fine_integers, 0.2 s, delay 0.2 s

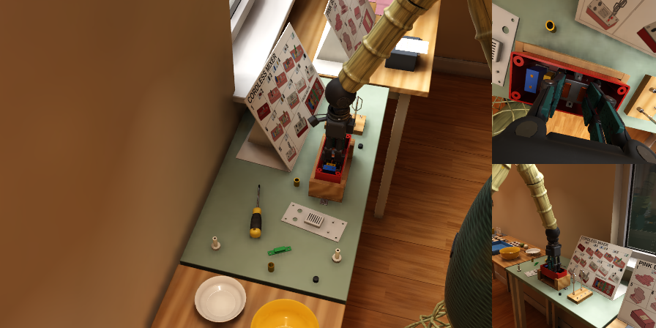R 591 -309 107, 0 -1 -100, 14 -99 1, 42. Base. Camera 286 888 1393, 31 -60 -74, -91 -42 -4
59127,-30909,10721,31226,2135,-45,4161,0,0,0

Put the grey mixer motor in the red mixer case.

59079,-30925,10223,31228,2131,-41,3335,6,0,2
